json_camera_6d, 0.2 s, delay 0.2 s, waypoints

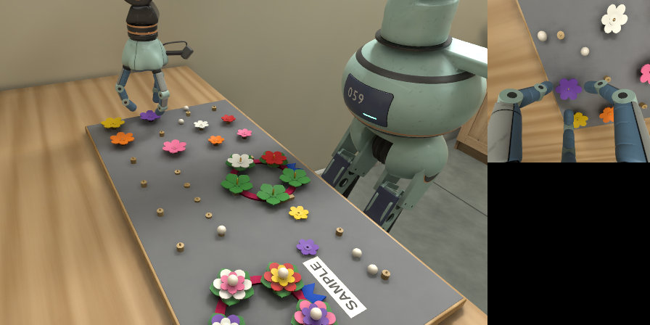R -214 -133 841, -6 83 56, -23 53 -81, 56, tips 0 -36 147, 31 18 146, -31 18 146. Base. Camera 437, 5 -83 -56
{"arm": {"position": [-0.214, -0.133, 0.841], "rotation": [0.971, 0.179, -0.161, -0.233, 0.535, -0.812], "gripper": 0.056, "thumb": [0.000, -0.036, 0.147], "index": [0.031, 0.018, 0.146], "middle": [-0.031, 0.018, 0.146]}, "base": [0.000, 0.000, 0.000]}

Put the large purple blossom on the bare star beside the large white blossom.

{"arm": {"position": [-0.216, -0.129, 0.844], "rotation": [0.970, 0.181, -0.165, -0.238, 0.534, -0.811], "gripper": 0.051, "thumb": [0.000, -0.031, 0.147], "index": [0.027, 0.016, 0.146], "middle": [-0.027, 0.016, 0.146]}, "base": [-0.001, 0.000, 0.000]}
